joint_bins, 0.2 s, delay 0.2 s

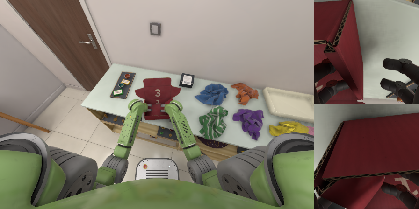R joints -18 -29 57 74 14 -86 -44, 525 -98 45, 51 -2 -86, 3 100 0, 53, tips 18 -34 132, 18 36 131, -18 31 130, -18 -32 131. L joints -14 -20 39 87 21 -91 -51, 532 110 46, 51 -2 -86, 4 100 0, 46, tips 19 31 130, 18 -31 131, -18 -31 131, -18 31 131. Torso joints 733. Base. Head 0 57. Camera 102 0 767, 54 0 -84, 0 -100 0

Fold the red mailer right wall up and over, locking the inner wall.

128 128 128 128 128 128 128 66 128 132 127 128 124 127 128 123 127 128 133 126 128 128 129 127 129 126 129 93 128 128 128 128 128 128 128 128 128 128 128 128 128 128 128 128 128 128
